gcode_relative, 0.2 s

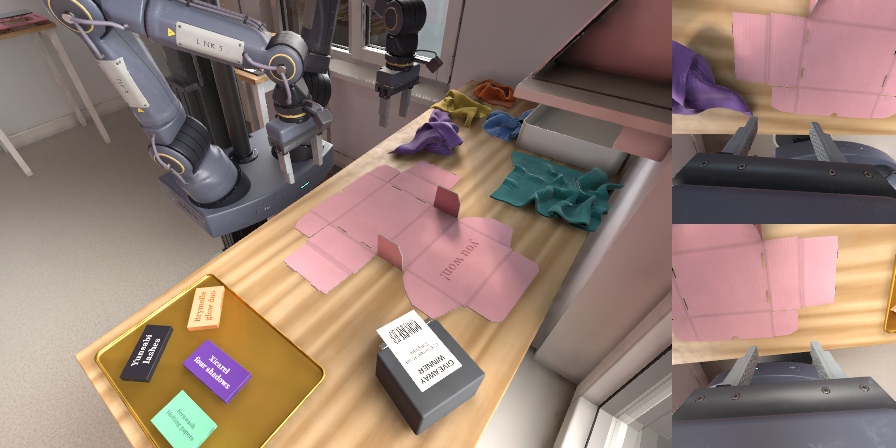R 351 -75 172, 0 5 -100, 0 -100 -5, 70. L 353 228 171, 0 -5 -100, 0 -100 5, 70. Base. Camera 854 -476 606, -52 51 -68, 72 70 -3

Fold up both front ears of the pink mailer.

T1 G91 G1 X0.3 Y-0.6 Z-2.7
T2 G91 G1 X-0.4 Y0.1 Z-1.6
